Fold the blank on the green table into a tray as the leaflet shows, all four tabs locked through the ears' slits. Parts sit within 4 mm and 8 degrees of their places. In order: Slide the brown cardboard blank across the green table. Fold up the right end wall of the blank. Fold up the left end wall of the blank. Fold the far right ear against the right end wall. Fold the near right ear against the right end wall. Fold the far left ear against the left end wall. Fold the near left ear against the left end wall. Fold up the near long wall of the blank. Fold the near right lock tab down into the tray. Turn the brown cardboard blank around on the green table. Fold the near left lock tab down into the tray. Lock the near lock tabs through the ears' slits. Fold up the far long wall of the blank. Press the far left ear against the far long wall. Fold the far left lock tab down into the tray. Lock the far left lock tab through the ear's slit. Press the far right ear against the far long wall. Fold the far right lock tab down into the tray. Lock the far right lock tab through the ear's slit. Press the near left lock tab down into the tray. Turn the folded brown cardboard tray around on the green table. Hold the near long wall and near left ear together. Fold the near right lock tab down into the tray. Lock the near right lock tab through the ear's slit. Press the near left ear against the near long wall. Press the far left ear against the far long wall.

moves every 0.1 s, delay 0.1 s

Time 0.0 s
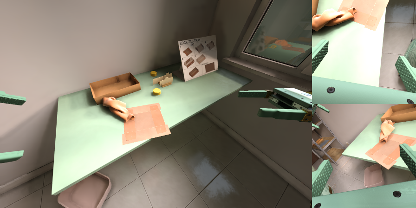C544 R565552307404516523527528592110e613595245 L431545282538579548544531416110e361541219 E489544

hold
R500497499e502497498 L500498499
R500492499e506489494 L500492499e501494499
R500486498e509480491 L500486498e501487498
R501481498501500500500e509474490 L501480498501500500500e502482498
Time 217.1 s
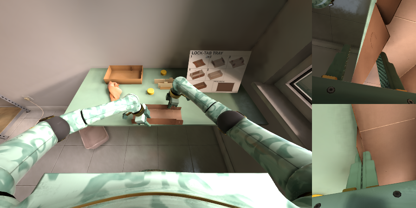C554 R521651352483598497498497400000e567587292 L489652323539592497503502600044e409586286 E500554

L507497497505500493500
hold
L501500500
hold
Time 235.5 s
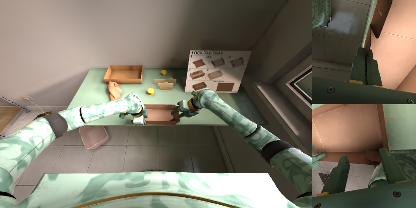C554 R529638330454588510589546499050e600593268 L481652322517599502503497600000e408583289 E500554

R513525514504502491500
R500523506502501493495
R491515502501500494500
R487505501500500493492
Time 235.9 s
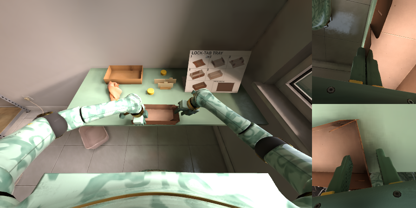C554 R535648337465593514594535499040e596594270 L481652322517599502503497600000e408583288 E500554

R489501500500500490500
R491501500500500487490
R493502500500500486500e479501512
R493503500500501486490
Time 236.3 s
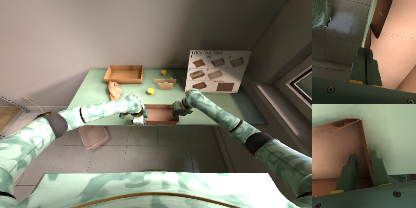C554 R530650337479597514598522499022e590595275 L481652322517599502503497600000e408583288 E500554

R494504500500501487500
R496503500500500489495
R498502500499500493500
R499501500500500497495
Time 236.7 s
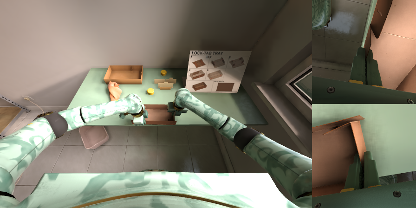C554 R528651338497599514600503498004e582595279 L481652322517599502503497600000e408583288 E500554

R501500500500500499500
hold
R500500499
hold
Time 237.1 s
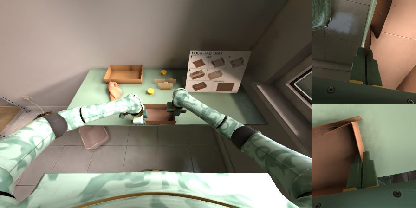C554 R528651338501599514600499498000e580595280 L480652322517599502503497600000e408583288 E500554

hold
R499500499500500500514
hold
R500500500
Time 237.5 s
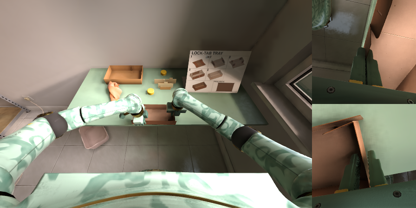C554 R528651338501599514600500498014e580595280 L481652322517599502503497600000e408583288 E500554

hold
R501500500500500501520
hold
R500500499500500500500
hold
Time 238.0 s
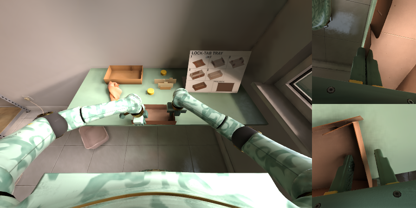C554 R528652338500599514600500498034e581595280 L481652322517599502503497600000e408583288 E500554

R500499500
R500499500
hold
hold
R501496504492500500516
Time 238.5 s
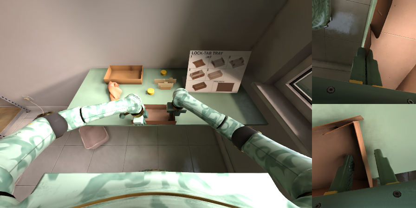C554 R528652338500599514600500498034e581595280 L481652322517599502503497600000e408583288 E500554

R501491509486500500500
R499492516489500501500
R500496521
R501499522
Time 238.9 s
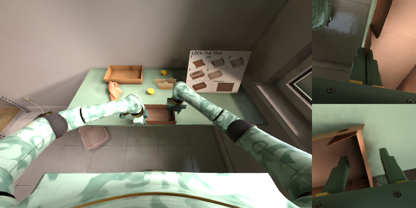C554 R529649341500600501600500498050e576591286 L481652322517599502503497600000e408583288 E500554

R500499519
R500499511
R500499502
R500500486
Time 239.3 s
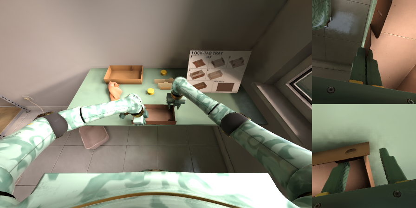C554 R529649349500600500600500498050e571588290 L481652322517599502503497600000e408583288 E500554

R500500471
R500499462
R499500460
R499500465
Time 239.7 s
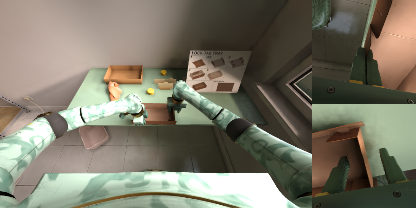C554 R528649339499600501600501498050e577592285 L481652322517599502503497600000e408583288 E500554

R500500472
R500500478
R499500483
R500500491
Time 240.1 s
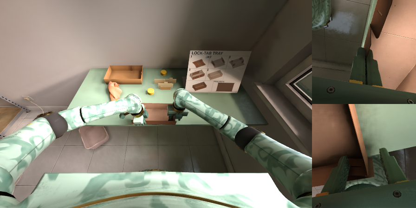C554 R528649327499600501600501498050e583595279 L481652322517599502503497600000e408583288 E500554

R500500498
R500500508
R500499515
R500499512e492500505
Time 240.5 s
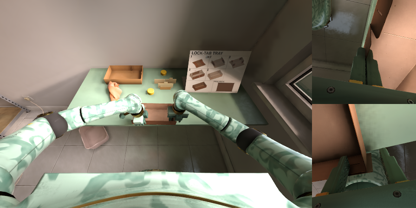C554 R528649326500600500600501498050e584595278 L481652322517599502503497600000e408583288 E500554

hold
R500500500
hold
R500496500
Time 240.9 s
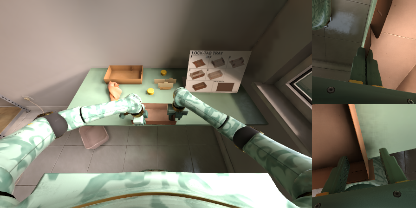C554 R528649329499600500600501498050e582595279 L481652322517599502503497600000e408583288 E500554

R501479499502498499500
R502464498504497498500
R504471496508494497500
R506487495512491496503
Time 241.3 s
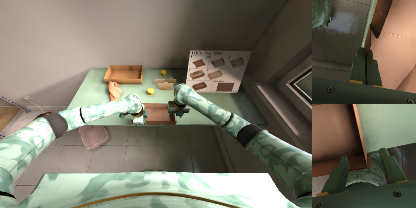C554 R529639329501600505600499501050e584592281 L481652322517599502503497600000e408583288 E500554

R507498495514489495500
R507500495515489495500
R506500495515490495500
R506500495514490495500
